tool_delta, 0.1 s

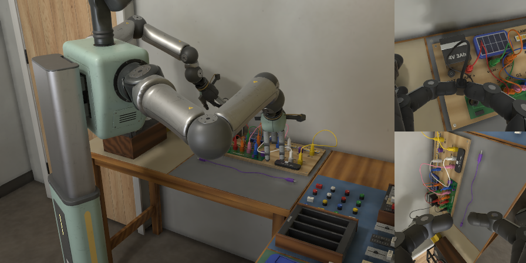R 245 566 1281, 21 71 68, -10 70 -70, 16, tips 0 -18 129, 23 102 130, 0 16 131, -23 102 129. L 89 672 1796, 50 79 36, 63 -5 -77, 6, tips 0 13 128, 23 -77 145, 0 -11 131, -23 -78 145. Base. Camera 849, -1 40 92, 100 3 0

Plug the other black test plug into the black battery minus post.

R500500500500500500499t500500500i500501499m500500500r500500500 L510491541500526504494t500487492i500500500m500523484r500500500
